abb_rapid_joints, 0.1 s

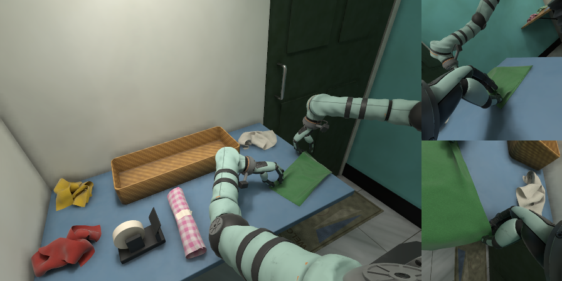R joints 73 44 -59 64 103 -87 12, 609 -215 801, -29 -30 -91, 64 64 -42, 15, tips 13 25 104, 18 54 105, 3 52 105. L joints 62 22 -39 54 136 -91 -49, 529 -1 800, -23 -38 -89, 12 90 -42, 15, tips 13 -25 104, 17 -51 105, 4 -53 105. Torso joints 197. Base. Camera 98 397 1370, 77 -30 -56, -42 -91 -8
T_ROB_R: MoveAbsJ [73.0,43.5,-59.0,63.5,102.6,-86.8,12.1], vmax, fine, tool0;
T_ROB_R: g_MoveTo 15.5;
T_ROB_R: Set_thumb [12.7,25.2,104.4];
T_ROB_R: Set_index [18.0,54.4,105.3];
T_ROB_R: Set_middle [3.2,52.1,104.8];
T_ROB_L: MoveAbsJ [61.8,21.8,-38.8,54.1,135.9,-90.9,-48.5], vmax, fine, tool0;
T_ROB_L: g_MoveTo 14.6;
T_ROB_L: Set_thumb [12.7,-25.2,104.5];
T_ROB_L: Set_index [17.4,-51.4,105.2];
T_ROB_L: Set_middle [3.7,-53.4,105.1];
Set_torso [197.4];
Set_base [0.0,0.0,0.0];

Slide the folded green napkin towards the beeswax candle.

T_ROB_R: g_MoveTo 18.9;
T_ROB_R: Set_thumb [12.8,23.6,105.0];
T_ROB_R: Set_index [17.9,55.3,105.2];
T_ROB_R: Set_middle [3.9,55.1,105.7];
T_ROB_L: g_MoveTo 18.5;
T_ROB_L: Set_thumb [12.8,-23.6,104.1];
T_ROB_L: Set_index [17.5,-54.5,105.1];
T_ROB_L: Set_middle [3.4,-54.9,105.0];
